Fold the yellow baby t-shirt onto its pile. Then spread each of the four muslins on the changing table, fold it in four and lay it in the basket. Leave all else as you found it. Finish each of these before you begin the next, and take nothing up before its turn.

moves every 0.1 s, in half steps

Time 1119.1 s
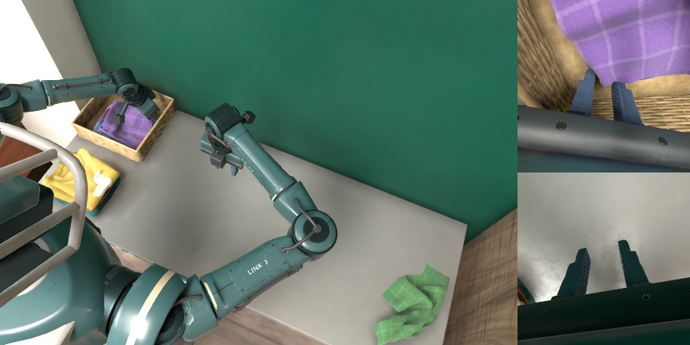C561 R495739386501600503589501455037e538693324 L431781456515597521428496569022e364704405

L504478505500502500506
L505480507501504502500
L506480508503506501500
L502472504502510499500
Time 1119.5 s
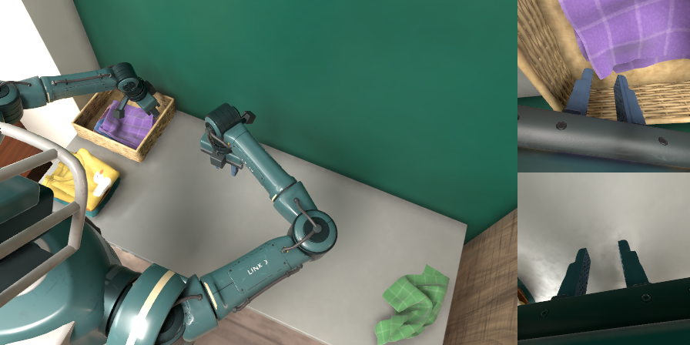C561 R495739386501600503589501455037e538693324 L432776457515596522430495571028e364702405

L497464497500516500500
L492458491500522500500
L490452487500526500503
L489452483501526502500
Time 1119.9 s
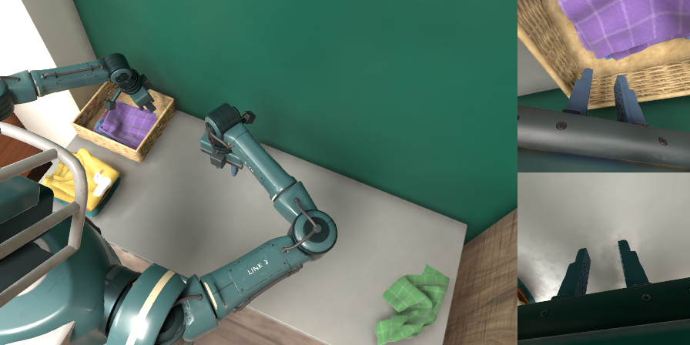C561 R495739386501600503589501455037e538693324 L430767456518596519442495581028e359699405

L491454478500524504500e478470499
L491456473499522507500
L491456469499520507500
L489456463498518505500
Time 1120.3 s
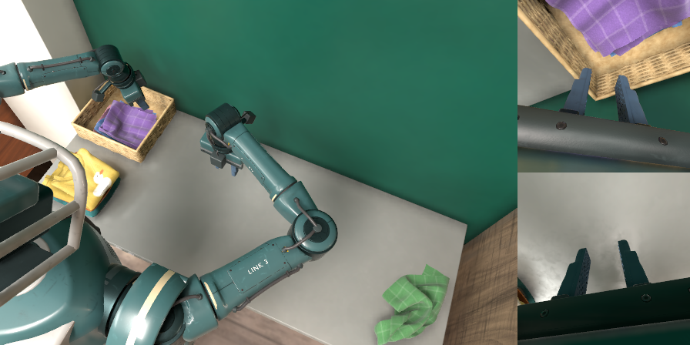C561 R495739386501600503589501454037e538693324 L428757450517597516457493590031e355693405

L488456462496518506500
L490470472495514504500
L497488488
hold
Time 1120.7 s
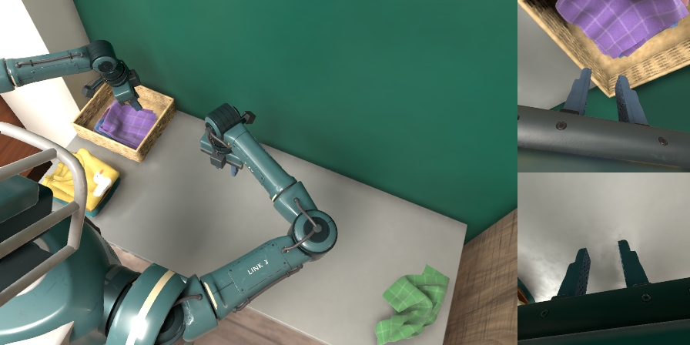C561 R495739386501600503589501455037e538693324 L426751444517598512465494594031e351690404

L500502500
L499500498
L499486483500504496500
L500466463499510487497
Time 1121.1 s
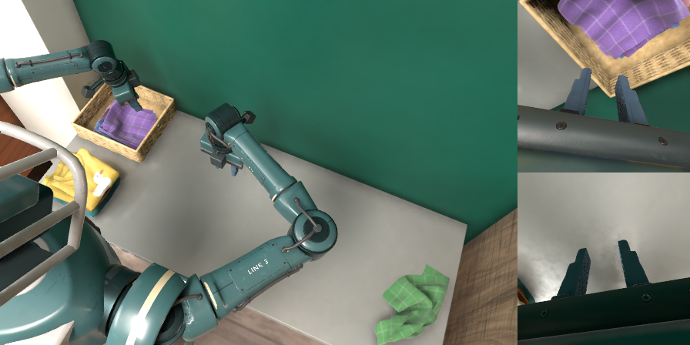C561 R495739386501600503589501454037e538693324 L426750443518598512466495594031e350689404

L501456450500512480500
L505456444500512478500e447486483
L508460442500512478500e452492483
L510462441500510478500e456500484
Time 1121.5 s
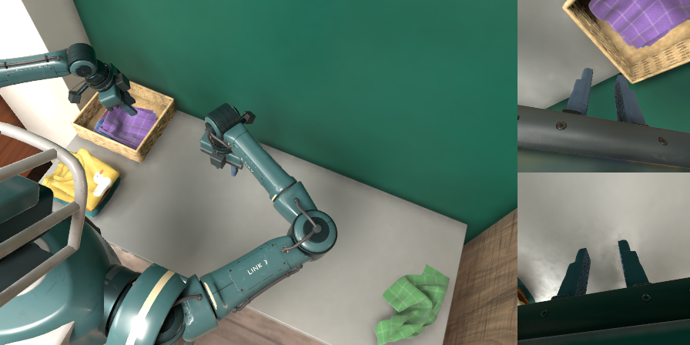C561 R495739386501600503589501455037e538693324 L427741431533594510474499597028e339688400

L512466441501510478500e458504483
L516470439502508475497e464502482
L521470437502508475500
L524470433502508475500
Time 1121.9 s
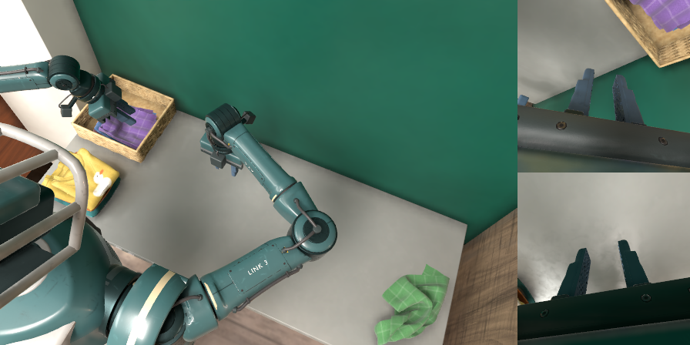C561 R495739386501600503589501455037e538694324 L431733418550586509481501598025e331688397

L528474434504506472500
L534476431504506472500
L538478430505506472500
L540480429505504470500
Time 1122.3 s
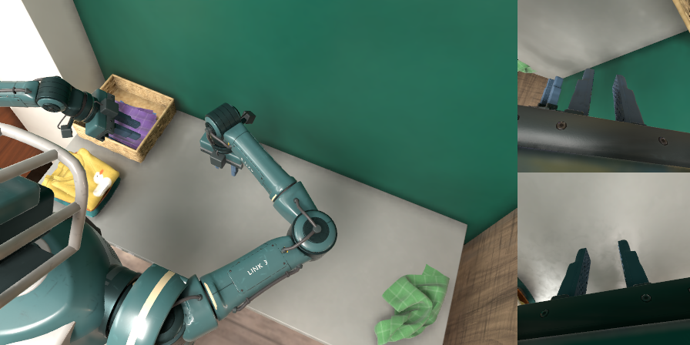C561 R495739386501600503589501455037e538693324 L438728403567573510485500599025e327690395

L528486447501502478500
L511494476501502491500
hold
hold
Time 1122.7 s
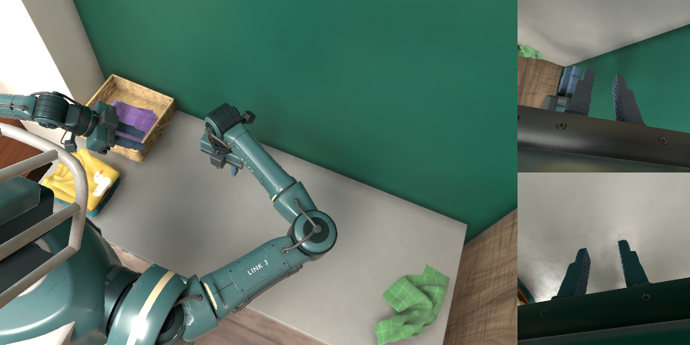C561 R495739386501600503589501455037e538693324 L442726396574567510486501599025e327692395

hold
E489499
E463499
E428500
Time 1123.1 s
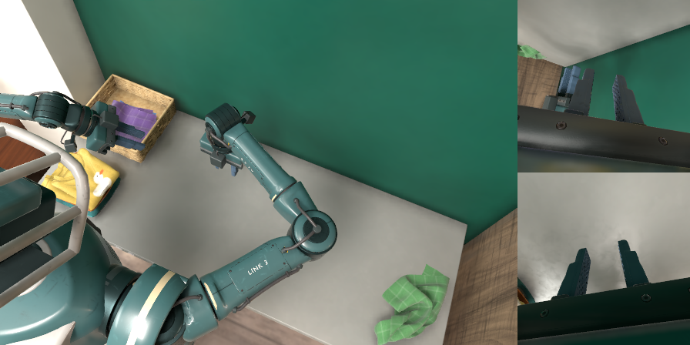C561 R495739386501600503589501455037e538693324 L442726396574567510486501599025e327692395

E398500
E382500
E384500
E403500
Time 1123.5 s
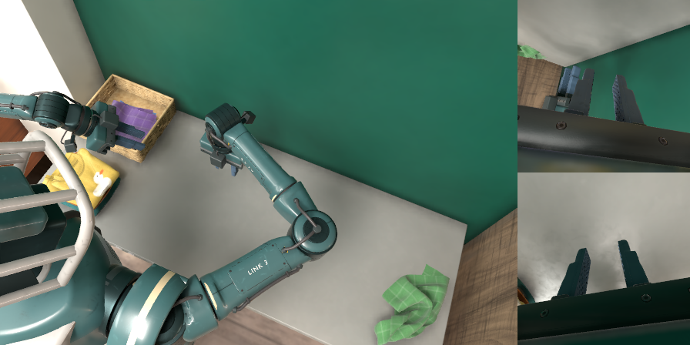C561 R495739386501600503589501455037e538693324 L442726396574567510486501599025e327692395

E436500
hold
hold
hold
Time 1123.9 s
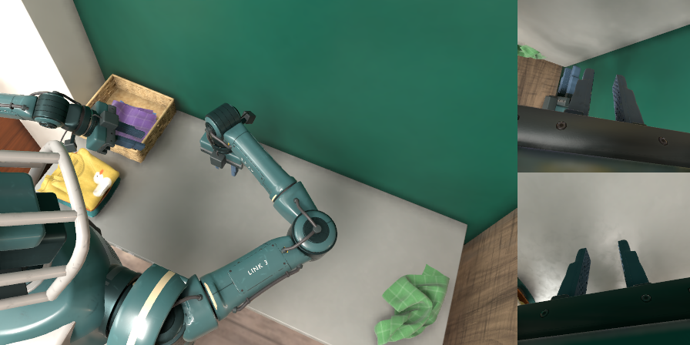C561 R495739386501600503589501455037e538693324 L442726396574567510486501599025e327692395

hold
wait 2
R534502483498488499500
R566504467499474497500e531494444
R581506459499468497500
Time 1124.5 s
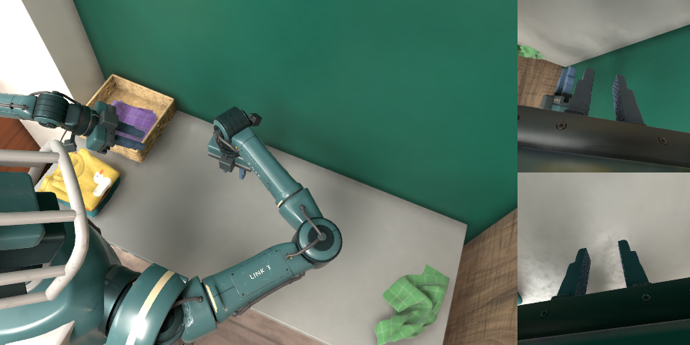C561 R502739382502600503593500463037e541693318 L442726396574567510486501599025e327691395

R579506458499468497500
R577506459498470499500
R578506457498470499500
R577508454499470497500
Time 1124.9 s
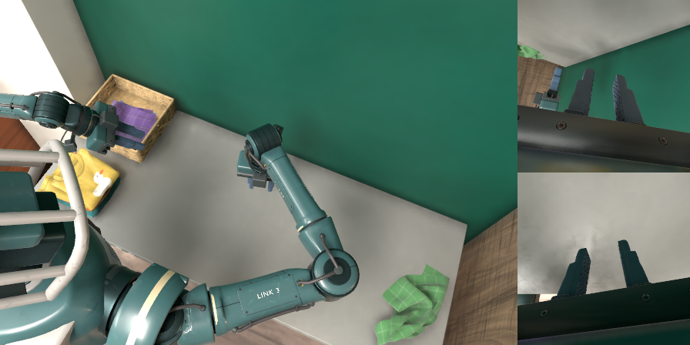C561 R519741373502600503599498486037e547693303 L442726396574567510486501599025e327691395

R577508454497468496500
R576508456497468496500
R576510456496470498500
R575510453498470499500
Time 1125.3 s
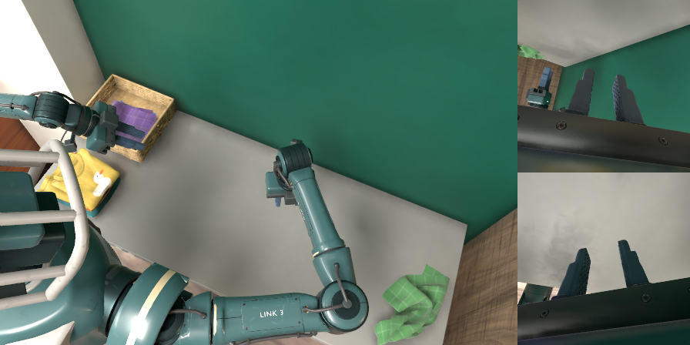C561 R535743363504600502600496509037e549694289 L442726396574567510486501599025e327691395

R576510452499470497500
R576510452497470496500
R575510453496470498500
R573512452496470498500
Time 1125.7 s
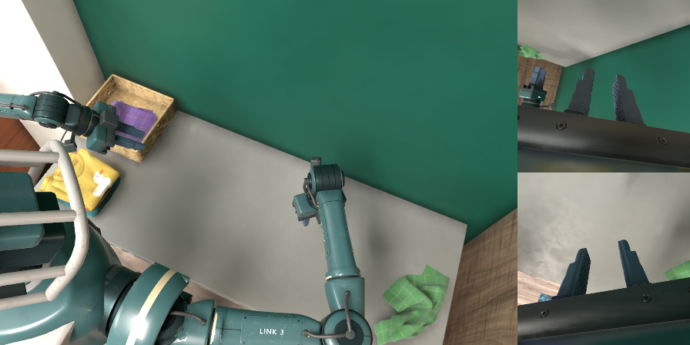C561 R552745353505600502595495531037e549694277 L442726396574567510486501599025e327691395

R572514450496470498500
R571514447496470498500
R571514447498470499500
R572516445496470498500
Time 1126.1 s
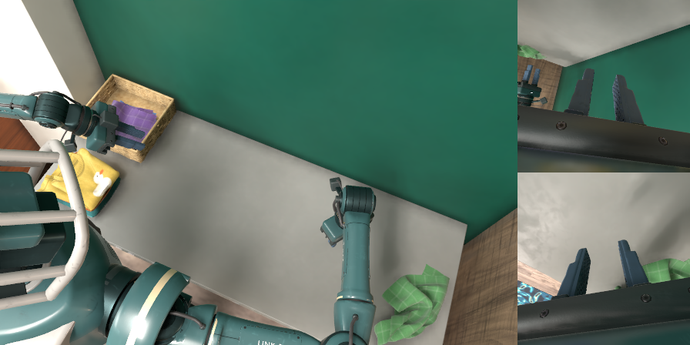C561 R568748342505600501585495552037e548694268 L442726396574567510486501599025e327691395

R572516445496472498500
R570516445496472500500
R569516442496470500500
R569518442496470498500
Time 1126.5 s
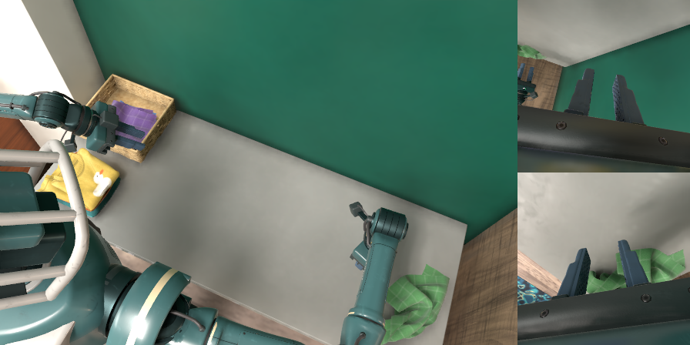C561 R583752329505600499572497570037e547694263 L442726396574567510486501599025e327691395

R567520441496470498500
R568520439496470500500
R564518444496474500500
R538512465496484500500
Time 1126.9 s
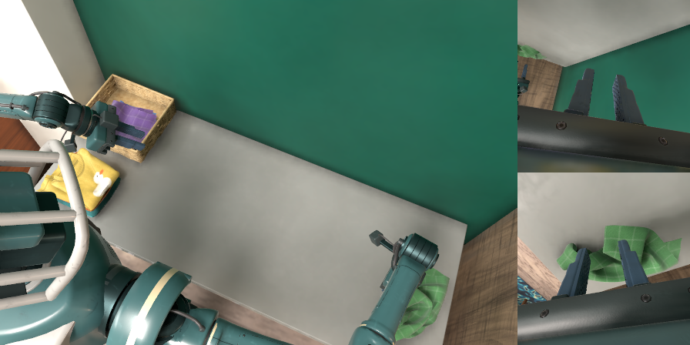C561 R598756316506600498556499583037e546694261 L442726396574567510486501599025e327691395

R512504488498494499500
R500500500
hold
R500500500500502500500
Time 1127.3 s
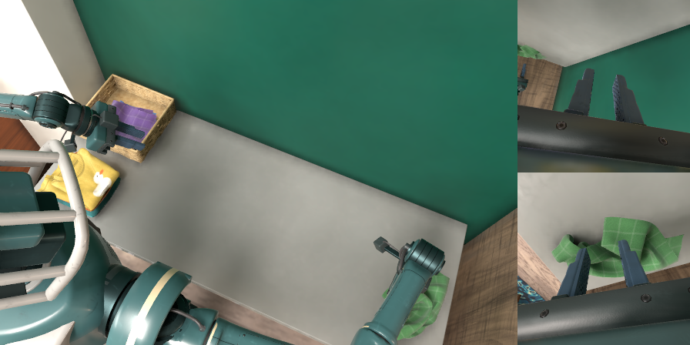C561 R599757315506600497553499585037e546694261 L442726396574567510486501599025e327691395

R502500501500512500500
R504502502503524499500
R504504502503530499500
R504504500503532499500
